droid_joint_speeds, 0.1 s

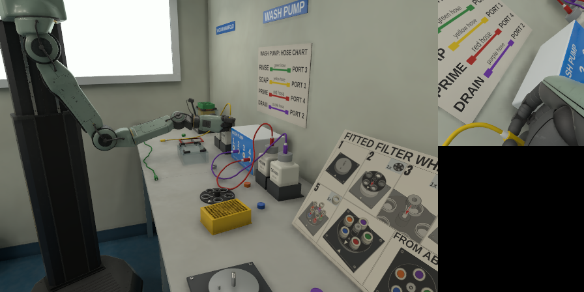R joints -76 19 84 -52 -31 141, 334 720 164, 2 100 -8, 100 -3 -8, 0, tips 24 42 128, 25 68 130, 8 54 76, -14 51 68. Torso joints 685. Base. Camera 1403 -246 458, -74 61 -29, 64 77 -1

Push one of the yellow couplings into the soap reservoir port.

[0.01, 0.00, 0.05, 0.08, -0.02, -0.10, 1.00, 0.000, 0.000, 0.000, 0.000, 0.000, 0.000, 0.000, 0.000, 0.000, 0.000, 0.000, 0.000, 0.000, 0.000, 0.000, 0.00]
